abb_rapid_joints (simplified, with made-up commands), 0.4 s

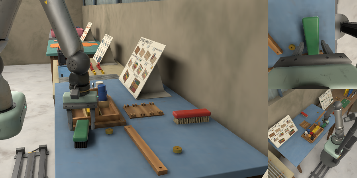R joints 19 22 -9 136 9 23 64, 350 -158 45, 0 0 -100, -99 16 0, 63. Torso joints 517. Base. Camera 286 -1065 441, 26 92 -28, 96 -27 0
MoveAbsJ [19.1,22.1,-8.8,135.8,8.8,22.7,64.0], v10, fine, tool0;
g_MoveTo 62.9;
Set_torso [517.3];
Set_base [0.0,0.0,0.0];

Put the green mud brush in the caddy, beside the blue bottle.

g_MoveTo 22.9;
Set_base [0.0,0.2,0.0];
